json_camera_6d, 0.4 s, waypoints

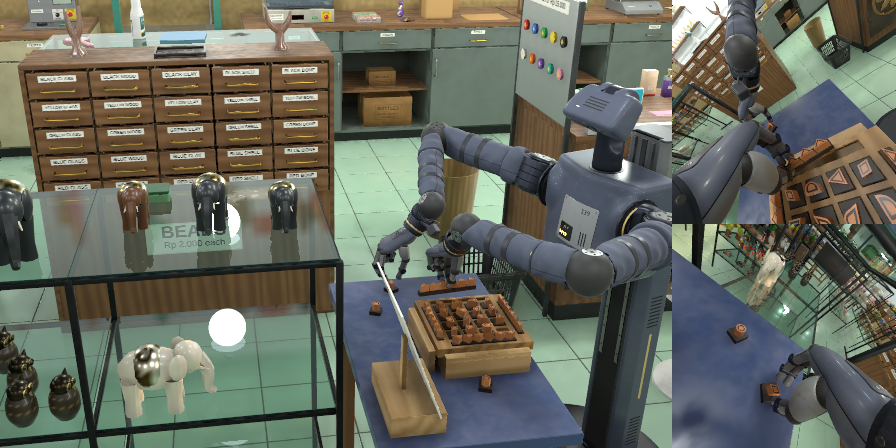R 152 140 2147, 0 92 40, -99 5 -13, 21, tips 15 28 124, 23 65 125, 6 65 125, -10 40 66, -22 40 59. L 276 143 1950, -1 91 42, 29 41 -87, 5, tips 15 -36 124, 23 -57 125, 6 -57 125, -10 -42 56, -22 -42 51. Camera 1828, 0 -91 -41
{"right": {"position": [0.152, 0.140, 2.147], "rotation": [0.138, 0.400, -0.906, -0.990, 0.053, -0.128], "gripper": 0.021, "thumb": [0.015, 0.028, 0.124], "index": [0.023, 0.065, 0.125], "middle": [0.006, 0.065, 0.125], "ring": [-0.010, 0.040, 0.066], "little": [-0.022, 0.040, 0.059]}, "left": {"position": [0.276, 0.143, 1.950], "rotation": [0.958, -0.113, 0.263, 0.286, 0.406, -0.868], "gripper": 0.005, "thumb": [0.015, -0.036, 0.124], "index": [0.023, -0.057, 0.125], "middle": [0.006, -0.057, 0.125], "ring": [-0.010, -0.042, 0.056], "little": [-0.022, -0.042, 0.051]}}

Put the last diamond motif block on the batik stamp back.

{"right": {"position": [0.152, 0.140, 2.147], "rotation": [0.138, 0.400, -0.906, -0.990, 0.053, -0.128], "gripper": 0.021, "thumb": [0.015, 0.028, 0.124], "index": [0.023, 0.064, 0.126], "middle": [0.006, 0.065, 0.125], "ring": [-0.010, 0.040, 0.065], "little": [-0.022, 0.040, 0.059]}, "left": {"position": [0.310, 0.159, 1.970], "rotation": [0.988, -0.063, 0.140, 0.153, 0.418, -0.895], "gripper": 0.000, "thumb": [0.016, -0.047, 0.121], "index": [0.023, -0.052, 0.124], "middle": [0.006, -0.051, 0.123], "ring": [-0.010, -0.042, 0.057], "little": [-0.021, -0.041, 0.051]}}
